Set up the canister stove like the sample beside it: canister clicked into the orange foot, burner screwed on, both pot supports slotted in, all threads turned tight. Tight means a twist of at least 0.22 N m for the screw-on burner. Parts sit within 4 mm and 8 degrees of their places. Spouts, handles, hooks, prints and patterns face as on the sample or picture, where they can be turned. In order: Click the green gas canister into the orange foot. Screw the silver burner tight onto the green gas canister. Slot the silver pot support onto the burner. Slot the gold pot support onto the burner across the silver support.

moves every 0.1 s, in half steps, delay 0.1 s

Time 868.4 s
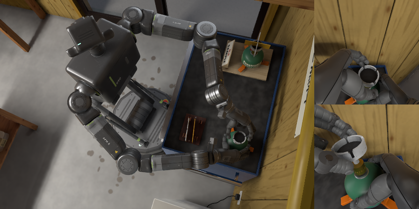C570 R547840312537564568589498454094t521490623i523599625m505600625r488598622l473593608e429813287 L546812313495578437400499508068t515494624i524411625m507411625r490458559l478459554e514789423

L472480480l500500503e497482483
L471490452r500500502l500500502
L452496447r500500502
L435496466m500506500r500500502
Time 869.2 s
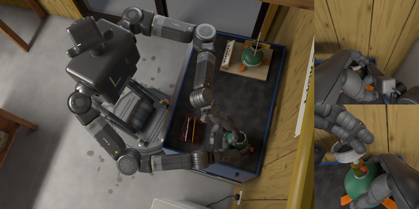C570 R547840312537564568589498454094t521491623i523600625m505600625r488598622l473593608e429813287 L529809310494578438400500510069t515496624i524410625m507413625r490459565l479460559e513787419

L540500558
L562502537m499497501
L570502500m499494501
L564504466m500491502
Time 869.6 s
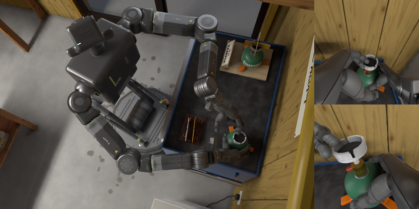C570 R547840312537564567589498454094t521491623i523600625m505600625r488598622l473593608e429813287 L536809320494578438400500509066t515496624i524410625m505419624r490459566l478461560e515787429

L535504434m501488503
L499504421m501493502e484490430
L464500433m501499501e484492442
L440500459m501503500
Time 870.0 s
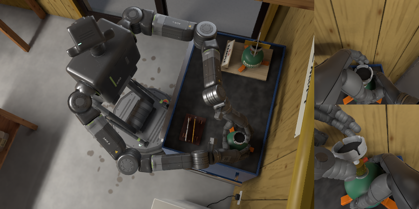C570 R547840312537564567588498453094t521491623i523600625m505600625r488598622l473593608e429813287 L542809309494578438400500509074t515496624i524410625m506403626r490459566l478461560e514786421

L431500497m501505500
L437500526m499508500
L460500534m497509499
Lm497505499
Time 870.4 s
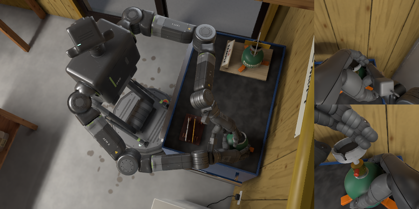C570 R547840312537564567588498453094t521491623i523600625m505600625r488598622l473593608e429813287 L530809308494578437401500510071t515496624i524410625m508409626r490459566l478461560e513787418

hold
Lm498501500
hold
L503502517
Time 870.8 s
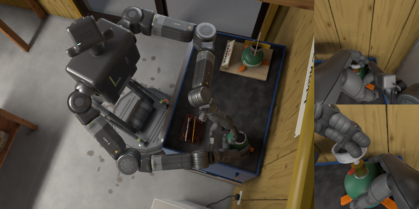C570 R547840312537564567588498453094t521491623i523600625m505600625r488598622l473593608e429813287 L529809309494578438400500509070t515496624i524410625m507412625r490459566l478461560e513787419

L506504545m499499501e511498542
L521504562
L547504558m498496501
L566502528
